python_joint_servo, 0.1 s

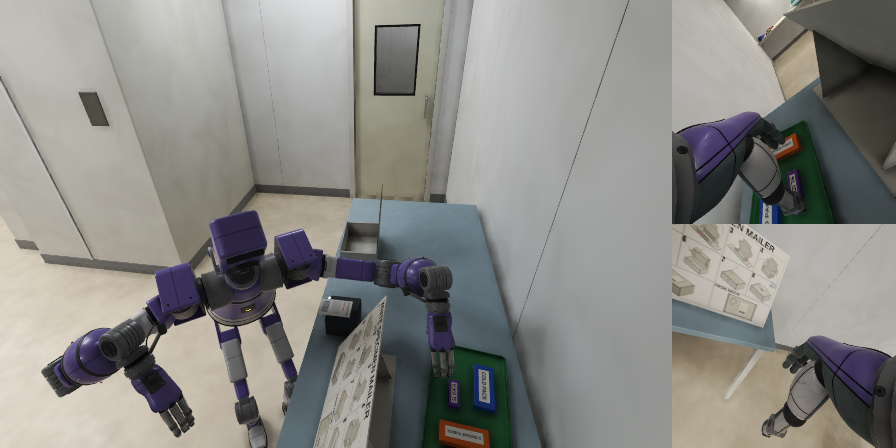R joints 94 73 -20 131 91 -93 28, 420 -246 170, 0 0 -100, 91 42 0, 80, tips 15 -1 125, 21 94 125, 4 94 125, -12 95 122. L joints 100 63 -28 84 79 -90 -19, 573 405 148, 5 8 -100, -87 49 0, 80, tips 15 1 124, 21 -95 125, 4 -94 125, -12 -95 121. Torso joints 275. Base. Camera 1030 -83 995, -77 35 -54, 44 90 -4
right.servo_j([1.633, 1.273, -0.345, 2.293, 1.592, -1.624, 0.488])
right.gripper.move(0.080)
right.move_thumb(0.015, -0.001, 0.125)
right.move_index(0.021, 0.094, 0.125)
right.move_middle(0.004, 0.094, 0.125)
right.move_ring(-0.012, 0.095, 0.122)
left.servo_j([1.748, 1.091, -0.481, 1.473, 1.380, -1.577, -0.339])
left.gripper.move(0.080)
left.move_thumb(0.015, 0.001, 0.124)
left.move_index(0.021, -0.095, 0.125)
left.move_middle(0.004, -0.094, 0.125)
left.move_ring(-0.012, -0.095, 0.121)
torso.move(0.275)
base.move(0.000, 0.000, 0.000)

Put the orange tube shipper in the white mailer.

right.servo_j([1.631, 1.274, -0.344, 2.294, 1.592, -1.622, 0.488])
right.move_middle(0.004, 0.095, 0.125)
right.move_ring(-0.013, 0.095, 0.122)
left.servo_j([1.761, 1.004, -0.525, 1.367, 1.298, -1.498, -0.478])
left.move_thumb(0.015, 0.000, 0.124)
